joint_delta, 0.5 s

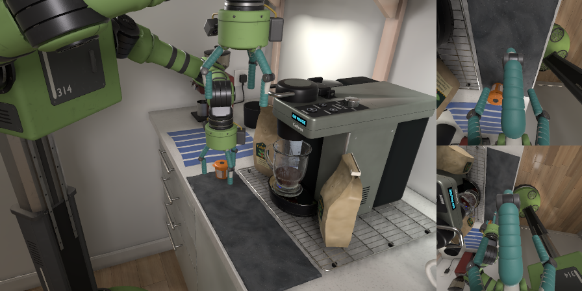R joints 109 5 -85 69 -75 103 -114, 492 22 357, 0 0 -100, 0 -100 0, 102. L joints 48 50 -64 122 62 -97 50, 388 193 72, 3 2 -100, -24 -97 -3, 89. Torso joints 868. Camera 668 -485 533, -35 82 -46, 92 40 1

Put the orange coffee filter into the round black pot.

R500501500500500500499501 L454631527541534572432500
